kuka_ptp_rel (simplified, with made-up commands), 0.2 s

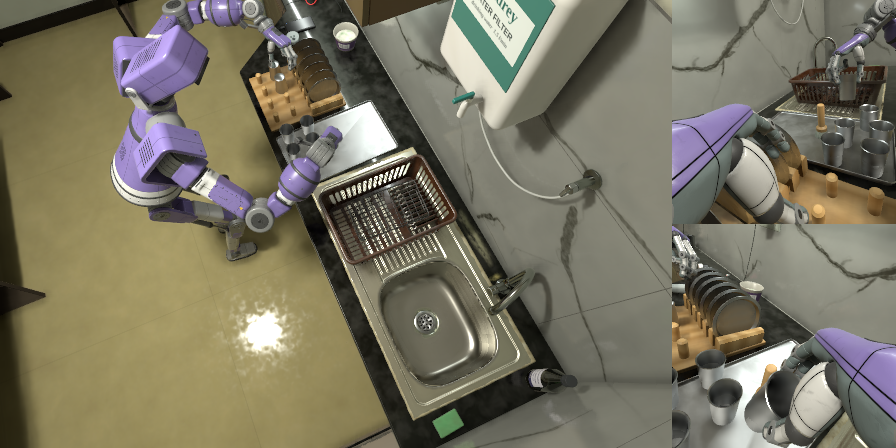R joints 64 42 -14 97 77 -84 -2, 536 -213 1024, -10 32 -94, 84 53 9, 47, tips 15 15 124, 24 76 125, 6 77 125, -10 42 57. L joints 86 61 -61 92 120 -56 -22, 518 179 1026, -17 -47 -86, -71 67 -22, 64, tips 15 -7 124, 23 -86 125, 7 -86 125, -10 -41 66. Torso joints 448. Base. Camera 288 -969 2293, 12 33 -94, 92 -39 -2

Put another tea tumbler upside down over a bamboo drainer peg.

R: PTP_REL {A1 -2.03, A2 -1.00, A3 3.03, A4 0.37, A5 3.07, A6 1.40, A7 5.06}
R: GRIP(31.8)
L: PTP_REL {A1 -1.68, A2 -1.25, A3 1.51, A4 -1.89, A5 4.29, A6 2.07, A7 3.20}
L: GRIP(64.3)
